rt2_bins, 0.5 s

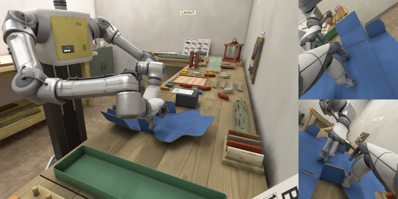R 720 -54 56, 3 45 -89, 5 89 45, 29, tips 15 19 122, 17 81 124, 7 47 80, -11 44 72. L 619 10 18, 1 0 -100, -31 95 0, 79, tips 11 -4 134, 25 -98 136, 7 -99 135, -11 -43 70. Base. Camera 1046 -610 407, -52 77 -37, 83 56 0

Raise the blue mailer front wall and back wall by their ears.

0 101 128 147 128 128 128 187 128 128 128 128 128 128 128 128 128 128 128 128 128 128 128 128 128 128 57 128 128 128 128 128 128 128 128 128 128 128 128 128 128 128
